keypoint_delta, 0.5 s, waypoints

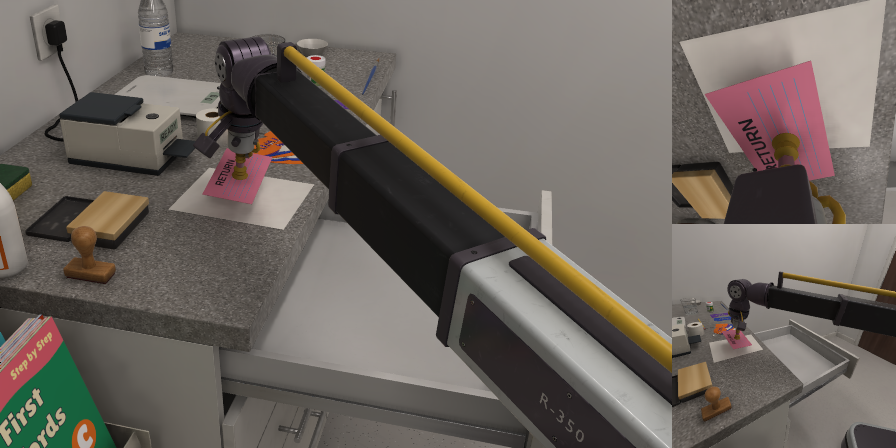R -138 539 1022, -9 98 15, 97 12 -22, 0. Camera 1459, 1 52 85, 100 -2 0

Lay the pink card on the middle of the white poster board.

R494546535517505473517501473
